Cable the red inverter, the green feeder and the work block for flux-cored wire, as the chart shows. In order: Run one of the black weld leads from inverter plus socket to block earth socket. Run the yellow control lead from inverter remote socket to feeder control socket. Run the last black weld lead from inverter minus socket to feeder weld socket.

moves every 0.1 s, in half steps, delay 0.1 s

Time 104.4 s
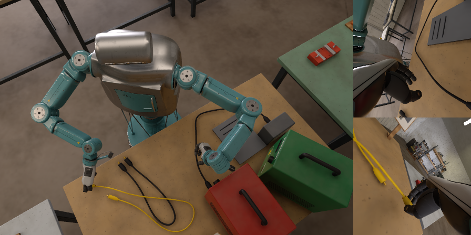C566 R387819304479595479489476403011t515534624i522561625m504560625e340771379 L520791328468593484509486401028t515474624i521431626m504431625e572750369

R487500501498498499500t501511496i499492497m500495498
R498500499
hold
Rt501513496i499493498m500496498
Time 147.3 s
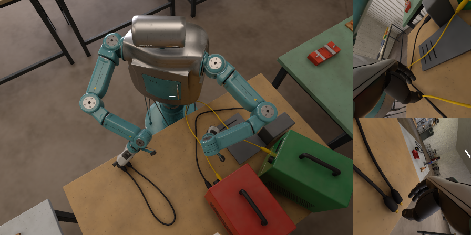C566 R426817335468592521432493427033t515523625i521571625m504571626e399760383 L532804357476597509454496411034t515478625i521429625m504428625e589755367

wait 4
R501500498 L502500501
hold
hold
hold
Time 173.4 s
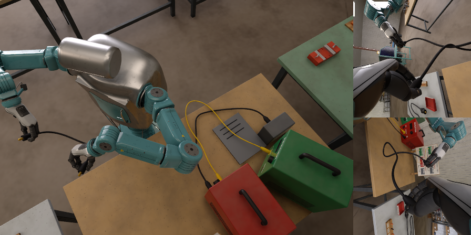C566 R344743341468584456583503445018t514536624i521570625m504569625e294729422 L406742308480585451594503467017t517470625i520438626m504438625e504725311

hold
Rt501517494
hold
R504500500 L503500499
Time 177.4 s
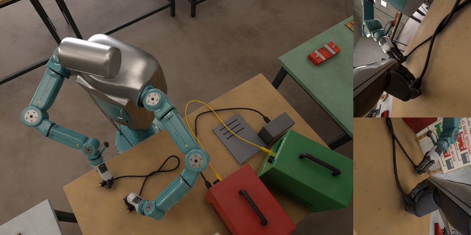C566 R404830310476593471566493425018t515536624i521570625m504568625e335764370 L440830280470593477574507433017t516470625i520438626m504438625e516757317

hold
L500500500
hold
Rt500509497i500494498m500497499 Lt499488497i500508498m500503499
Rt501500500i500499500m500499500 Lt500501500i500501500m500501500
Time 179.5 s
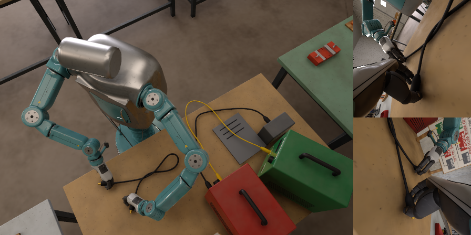C566 R404830309476592470566493425028t515530625i521577625m504569625e335764370 L440830280470593477574507433033t515477624i521429626m504430625e515757317

hold
hold
Rt501501499i500498500
R500500500500504500500t501494499i500501500m500502500 L500500500500496500500t500502500i500498500m500498500
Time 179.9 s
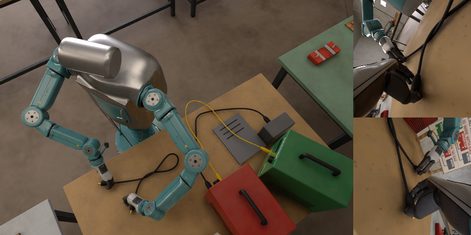C566 R404830309476592470566493425028t515530625i521576625m504569625e335764370 L440830280470593477574507433032t515477624i521430626m504430625e515757317

R501500498500512500500t501491499m500503500 L499500502499490502500
R501500498498520499500t500491500i500502501m500503501 L500500504499484502500i500498500
R504498498498526499500t500495501 L501500506500476500500
R505498496500530500500t500499501 L500500504500472500500
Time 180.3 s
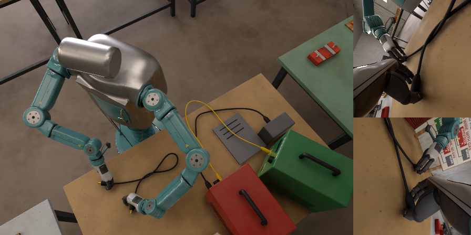C566 R404831309474593472560493420037t516522624i521577625m504572625e337766370 L440830280471592474578507438036t515479624i521428626m504428625e517757318

R506500494500532500500i500499500e534530498 L500500504500470500500
R506500494499534502500t500501500i500498500e536542504 L500500504500470500500
R502500497499534502500i500496500e536546506 L500500504500470500500
R502500497500532500500i500496500e539542506 L500500504500472500500
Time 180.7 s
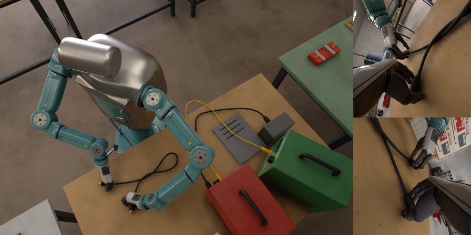C566 R405830309469593479540493409039t515521625i521577626m504572626e343772370 L440830281478592469589507456036t515479624i521428626m504428625e521755321

R503500495500532500500i500496500e542540508 L500500504500472500500
R503500495499530502500e542534508 L500500504500474500500
R504500498499524502500 L500500504502480501500
R501500498500516500500e522514502 L501500503502486501500
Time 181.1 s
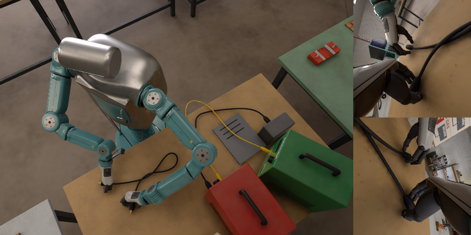C566 R405830308465593487518493402036t515522625i521573626m504572626e352780371 L440831281485592465597506475036t515479624i521428626m504428625e523752322

hold
hold
L500500500
hold
R501500498499500502500t500503500i500497500m500497500 L500500500497500501500t500496500i500504500m500503500
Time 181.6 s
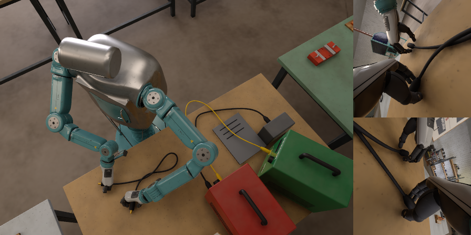C566 R405830308464593490511493401036t515522625i521572626m504572626e355782371 L440830282486593465598507481036t515479624i521428626m504428625e524752323

R505502496498500515500t500505500i500495500m500494500e527506498 L500502500489498503500t500494500i500506500m500505500
R508502495497502527500i500494500e548510499 L499502502483498504500i500506500e503492502
R508502498499502521500t500505500i500494500m500494500e538508500 L498500503488500504500t500495500i500506500m500505500
Rt500504500i500494500m500494500 Lt500495500i500506500m500505500
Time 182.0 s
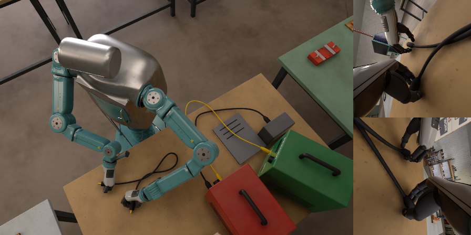C566 R405830307455589489511493401027t516526625i521568626m504568626e360783371 L440831282486590459598507481027t515475624i521433626m504432625e524751323

Rt499505500i500494500m500494500 Lt500496500i500507500m500505500
Rt499500500i500499500m500494500 Lt500501500i500501499m500505500
Rt500504499i500496499m500498499 Lt500499500i500502499m500501500
Rt501513496i500491497m500497498 Lt501490498i500508498m501502499
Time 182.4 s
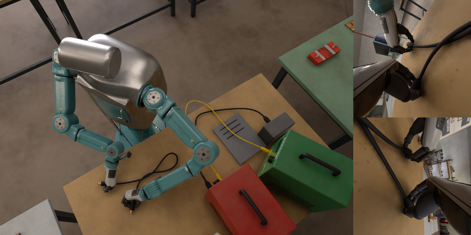C566 R406830307452587489511493401020t515528625i521564626m504562626e361783371 L440830282485589457598508481021t515473625i521437626m504437626e525751323

Rt502521493i499487495m500495496 Lt502481495i499513497m501504498
R500498500t502522493i499486495m500493497 L500498500t502477492i499516495m501506497
R500484500i499486495 L500486500m500506497
R497466501 L498470499498500499500t502478492i499517494m500507497
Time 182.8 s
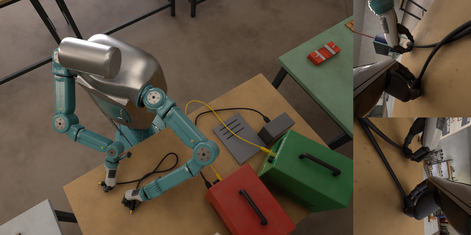C566 R406830307452587489511493401018t516530624i521563625m504562625e361783371 L440830282485589457598508481018t515471625i521438626m504437625e525751323

R488444504499496502500 L493450503t502478493
R475428510500490504500 L486436508496502500500
R454420516500486507500e435458490 L472424511493504500500
R441418519501482510500e419448494 L463420514491504499500
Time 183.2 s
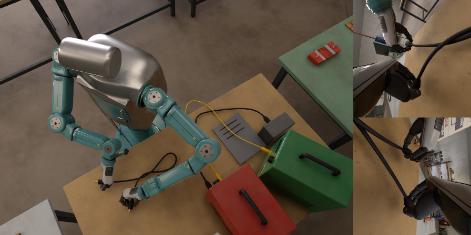C566 R403820308451586486515493401018t516529624i521563625m504562625e357780370 L438821282485588455598507480018t515471624i521438626m504438625e527749325

R434418522500478512500e412450504 L454416516488504500500
R433420524500478512500e414454512 L453416518488506500500
R432420526501478510500e417452519 L452416520487506501500
R431418523501478510500 L453416518487506501500
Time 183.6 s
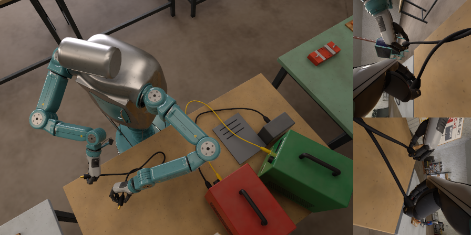C566 R390803312448582478530493405017t516529624i521563625m504562625e339770370 L430803285484585449597505477018t515471624i521438626m504438625e526746324

R431418523500478512500 L453416518487506499500
R433418524500478512500 L452416520487506499500
R433418524501478510500 L452416520488506500500e467470474
R433418524501478510500t500521493 L453416518488506500500e462466474
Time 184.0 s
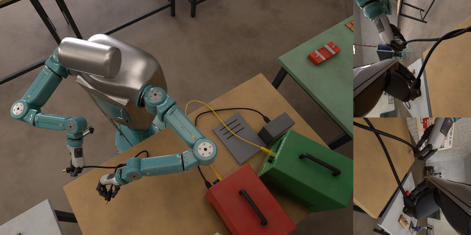C566 R376785317446578469545496411017t516529624i521563625m504561625e323760376 L420786289482579442596502472017t516471624i521438626m504438625e522742320

R432420526501478510500 L453416518487506501500e461466475
R432420526501478510500 L453416518487506501500e456462477
R431418523500478512500e446464563 L453416518487506499500
R431418523500478512500 L453416518487506499500
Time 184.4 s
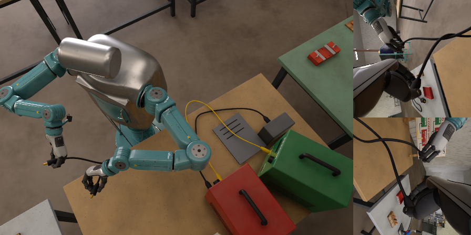C566 R362768321446574460560500420017t516530624i521563625m504561625e309749388 L410768292479574436595500468017t516471624i521438626m504438625e514734315

R431420523501478510500 L453418518488504500500
R434420522499478509500 L454420516488504500500
R445432520499482509500 L463434514490504501500
R458450514500486507500 L472450511493504500500
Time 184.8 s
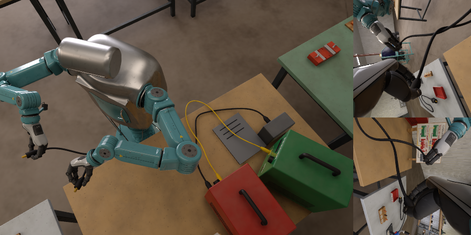C566 R347751326448570451572504430017t516530624i521563625m504561625e300743401 L400750296477568430594496466017t516471624i521438626m504439624e503725311

R477472507501492503500 L485472505t499478493m500505499
L496490500497502501500
Rt499520493i500485495 L500500500
hold
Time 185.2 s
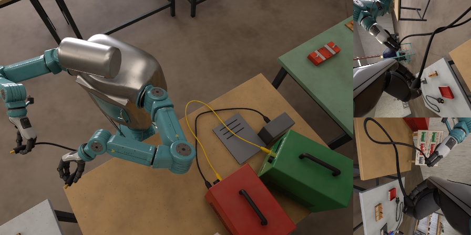C566 R342744328450568447576506435017t516530624i521563625m504561625e297740407 L396743297476565428593495464017t516471625i521438626m504439625e499722310

hold
hold
hold
hold
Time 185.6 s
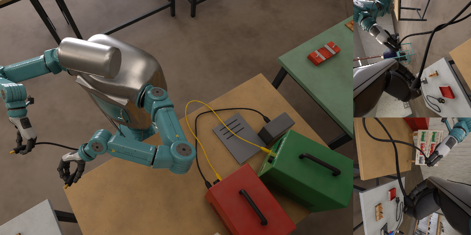C566 R342744327449568447576506435017t516530624i521563626m504562625e297740407 L396743297475565428593495464017t516471625i521438626m504439625e499722310

hold
Lt498478493
hold
L502500501501500498500
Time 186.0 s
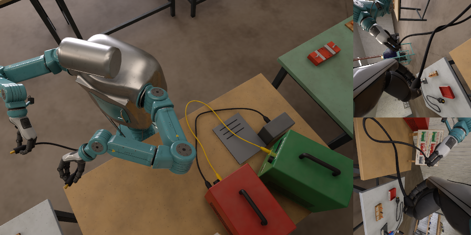C566 R342744327449568447576506435017t516530624i521563626m504562625e297740407 L396743297475565428593495464017t516471625i521438626m504439625e499722310

hold
hold
hold
B500500501
Rt498520493m501493497 B499502506
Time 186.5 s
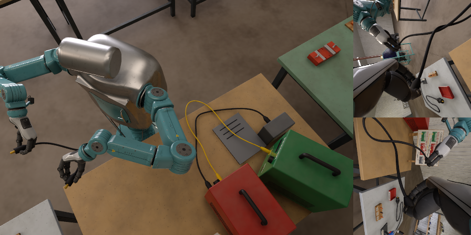C566 R342744327449568447576506435017t516530624i521563626m504562625e297740407 L396743297476566429593495464017t515471625i521438626m504438625e499722310

B497506514
B494509523
B492512532
B491516541
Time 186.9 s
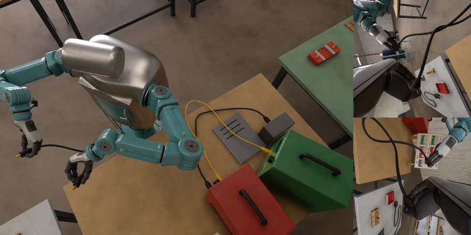C566 R350744323452568445579506439017t515530624i521563626m504562625e301740401 L406743296480566427595495469017t515471625i521438626m504438625e506722313

B489519549
B487521556
B486523562
B484524567
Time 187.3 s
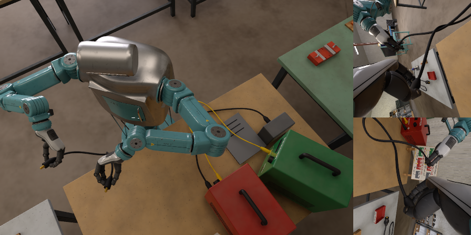C566 R377744313461568438588506452017t515530624i521563626m504562625e314740384 L436743294491566425599495484017t515471625i521438626m504438625e530722326

B483526571
B482528575
Lt498478493 B481529579
B481529581
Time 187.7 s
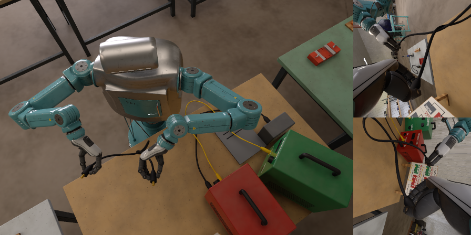C566 R416744305476568431596506473017t515530624i521563626m504562625e339740361 L478743301508566425600495506017t515471625i521438626m504438625e562722351

B481530581
R499498502500498500500 B481530580
B481529579
B481528577
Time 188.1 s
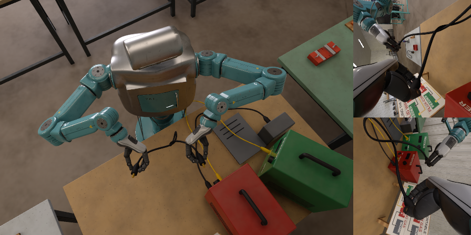C566 R461744308494569427600506498017t515530624i521563626m504562625e373740343 L523743318526566429595495530018t515471625i521438626m504438625e591722388

Rt500519494 B482527574
B484526570
B485524565
B486522558
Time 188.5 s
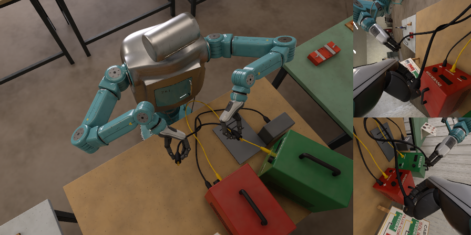C566 R500744320510568428598506520017t515530624i521563626m504562625e406740334 L557743343541566437586495551018t515471625i521438626m504438625e609722428

R497500501 B488519551
L498498499 B490516544
B492513537
B494511528
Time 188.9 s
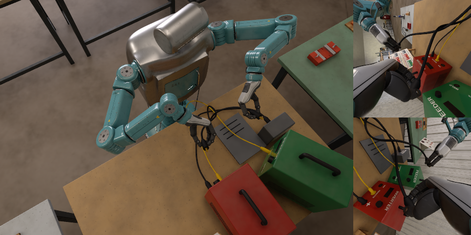C566 R524744332521568430594506534017t515530624i521563626m504562625e431740333 L577743364550566443578495563018t515471625i521438626m504438625e616722457

B496508519
B498504510
hold
hold
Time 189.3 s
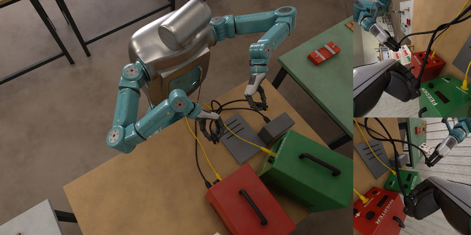C566 R532744337524568431592506539017t515530624i521563626m504562625e441740333 L583743372553566446574495567018t515471625i521438626m504438625e618722469

hold
hold
hold
hold
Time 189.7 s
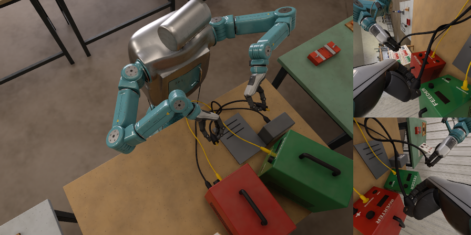C566 R532744337524568431592506539017t515530624i521563626m504562625e441740333 L583743372553566446574495567018t515471625i521438626m504438625e618722469

hold
hold
R504518500503498502500 L499520490501498503500
R509540501508496503500 L497542479501496506500
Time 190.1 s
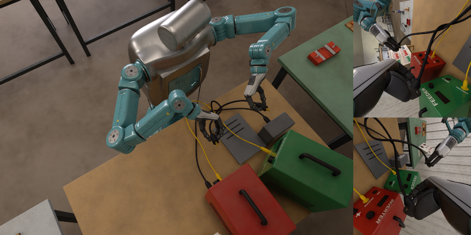C566 R532744337524569431592506539017t515530624i521563626m504562625e441740333 L583743371553566446574495567018t515471625i521438626m504438625e618722469

R513564501510492504500 L495564466503494511500
R518576502511490505500 L493578458501494513500
R519582503513490506500 L492586457501494513500
R519584503515490507500 L493586455501494513500
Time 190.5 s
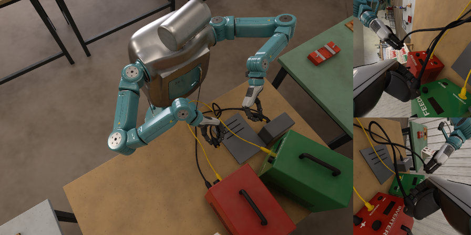C566 R535758338525574438590506544017t515530624i521563626m504562625e441747333 L582758364550570449571500570018t514471625i521439626m504438625e618727463

R519586503513490506500 L493586455503492514500e497540460
R519588503514490504500 L493588455503492514500e492540457
R519588503516490505500t501519494i499484494m500492497 L493586455501492513500
R519586503515490507500 L493586455501492513500
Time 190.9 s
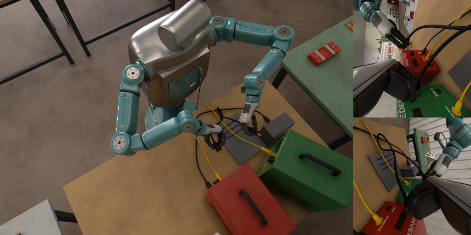C566 R539777339526581448586505551017t515530624i521563626m504562625e441756334 L580776355545576454567505574018t513471625i521439626m504438626e617736454

R519586503513490506500 L492586457501492513500
R519586503513490506500 L492586457500494514500t503478493i500515495m501507497
R519586503514490504500 L494586456500494514500
R519586503516492505500 L494586456501492513500
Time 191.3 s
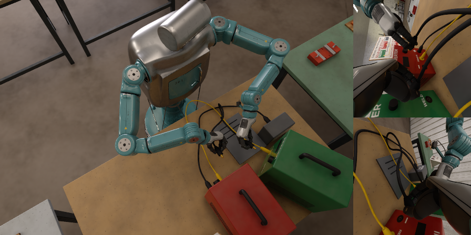C566 R543795339525587458582504557017t515530624i521562625m504562625e443764336 L579795345540581457562511578018t512471625i522440626m504437626e614748446

R519584500513492506500e518528509 L494586456501492513500
R518580502513490506500 L492584457501492513500
R515568502511492505500 L495570464501494510500t504477493i498513495e472540473
R512552503508494503500 L495552473500496507500e478528479
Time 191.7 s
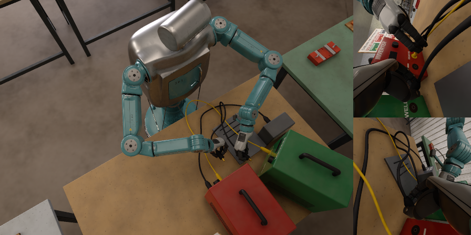C566 R547813340524592468578501562017t515529624i521562625m504562625e447771338 L577813336534585460556515581017t512471625i522440626m505437626e609760438

R508528503t503520494 L499528487500498504500e488516490
L500510496t505477492e495506497
hold
hold
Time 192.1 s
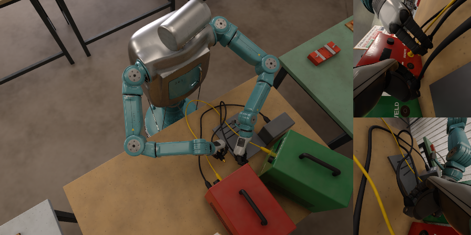C566 R548818340524593471577500564017t515529624i521562625m504562625e449774339 L577818334533586461555517582018t513471625i522440626m505437625e606764435

hold
hold
Lt505477492i499514495
R497498501502500501500
hold
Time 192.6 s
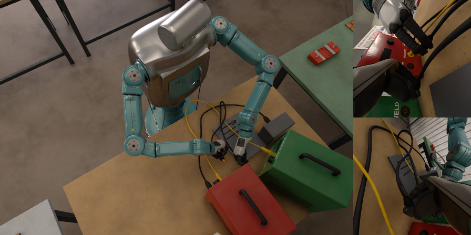C566 R548818340524593471577500564018t515529624i521562625m504562625e449774339 L577818334533586461555517582018t513471625i522440626m505437625e605764435

hold
hold
Lt506477492m499507497
hold
hold
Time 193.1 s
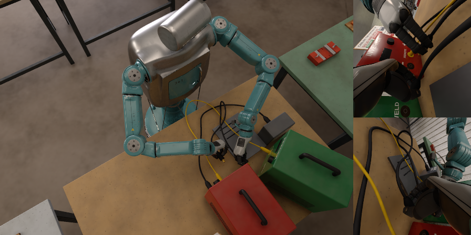C566 R548818340523593471577500564018t515529624i521562625m504562625e449774339 L577818334533586461555517582018t514471625i522440626m504438625e606764435

hold
hold
hold
hold
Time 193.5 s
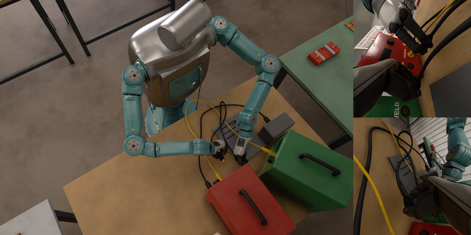C566 R548818340523593471577500564018t515529624i521562625m504562625e449774339 L577818334533586461555517582017t516471625i522439626m503438625e606764435

hold
hold
hold
hold
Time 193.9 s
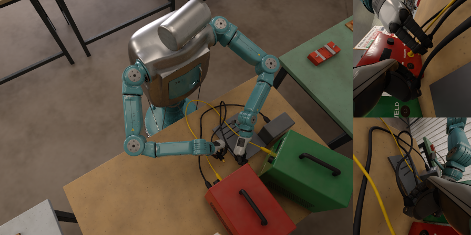C566 R548818340523593471577500564018t515529624i521562625m504562625e449774339 L577818334533586461555517582017t516471625i522439626m503439625e606764435

hold
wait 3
Rt503521493i499486495
hold
Lt502477492m501505498
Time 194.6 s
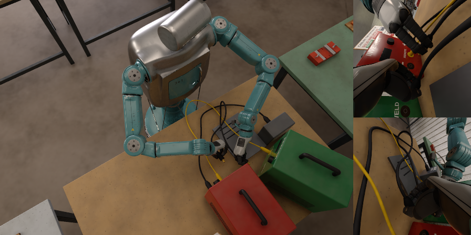C566 R548818340523593471577500564018t516529624i521562625m504561625e449774339 L577818334533586461555517582017t516471625i522439626m503439625e606764435

hold
hold
hold
hold
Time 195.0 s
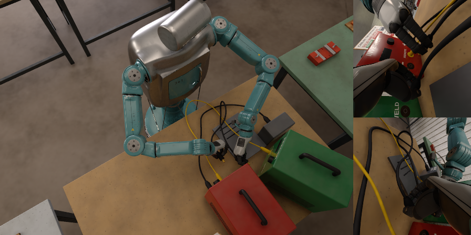C566 R548818340523593471577500564017t516529624i521562625m504561625e449774339 L577818334533586461555517582017t515471625i522439626m504438625e606764435

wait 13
Lt504477492m500506498
hold
hold
hold
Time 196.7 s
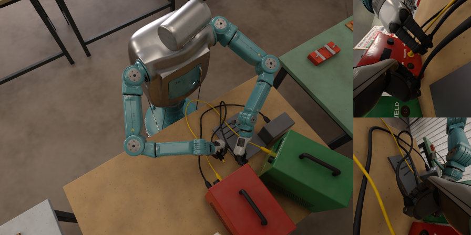C566 R548818340523593471577500564017t516529624i521562625m504561625e449774339 L577818334533586461555517582017t515471625i522439626m504438625e606764435

hold
hold
hold
hold
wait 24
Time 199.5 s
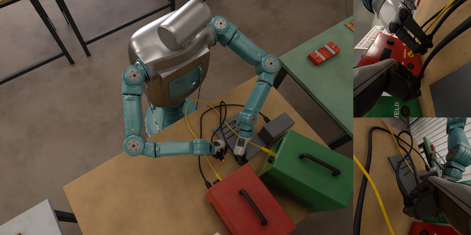C566 R548818340523593471577500564017t516529624i521562625m504561625e449774339 L577818334533586461555517582017t515471625i522439626m504438625e606764435

hold
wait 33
Lt505476492
hold
hold
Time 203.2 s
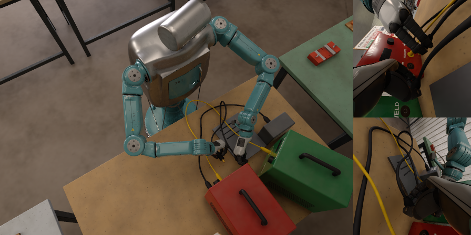C566 R548818340523593471577500564017t516529624i521562625m504561625e449774339 L577818334533586461555517582017t516471625i522439626m504438625e606764435

hold
hold
hold
hold
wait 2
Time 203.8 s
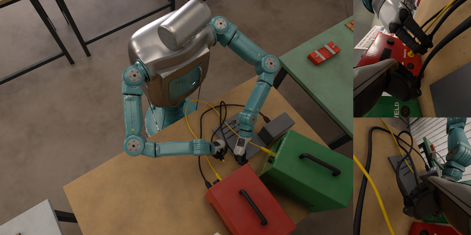C566 R548818340523593471577500564017t516529624i521562625m504561625e449774339 L577818334533586461555517582017t516471625i522439626m504439625e606764435

hold
L500500500500498500500
hold
Lt503476492i498515495
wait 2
